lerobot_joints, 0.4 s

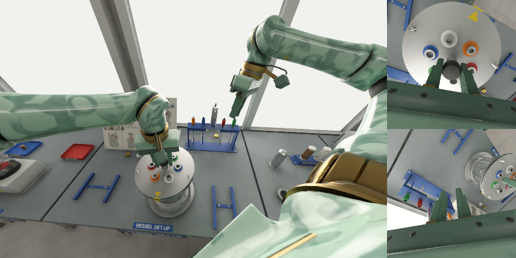R joints -11 100 33 119 154 -113 58, 349 -363 1161, 0 24 -97, -25 94 23, 18. L joints 111 -6 -104 87 -99 90 -145, 382 -101 1048, -2 0 -100, 45 89 -1, 31. Torso joints 367. Base. Head -34 42. Camera 127 -47 1411, 62 -41 -67, -55 -83 0
{"right_j1.pos": -10.6, "right_j2.pos": 99.5, "right_j3.pos": 33.3, "right_j4.pos": 118.6, "right_j5.pos": 154.3, "right_j6.pos": -112.5, "right_j7.pos": 57.5, "right_grip.pos": 16, "left_j1.pos": 110.7, "left_j2.pos": -6.2, "left_j3.pos": -104.1, "left_j4.pos": 86.9, "left_j5.pos": -99.1, "left_j6.pos": 90.2, "left_j7.pos": -144.6, "left_grip.pos": 29, "t1.pos": 367.2, "forward.pos": 0.0, "left.pos": 0.0, "turn_left.pos": 0.0, "pan.pos": -33.7, "tilt.pos": 41.7}

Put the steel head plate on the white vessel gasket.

{"right_j1.pos": -10.6, "right_j2.pos": 99.5, "right_j3.pos": 33.3, "right_j4.pos": 118.6, "right_j5.pos": 154.2, "right_j6.pos": -112.5, "right_j7.pos": 57.4, "right_grip.pos": 16, "left_j1.pos": 110.5, "left_j2.pos": -6.5, "left_j3.pos": -104.5, "left_j4.pos": 86.7, "left_j5.pos": -99.3, "left_j6.pos": 90.0, "left_j7.pos": -144.5, "left_grip.pos": 42, "t1.pos": 367.4, "forward.pos": -0.1, "left.pos": -0.1, "turn_left.pos": 0.0, "pan.pos": -33.7, "tilt.pos": 41.7}
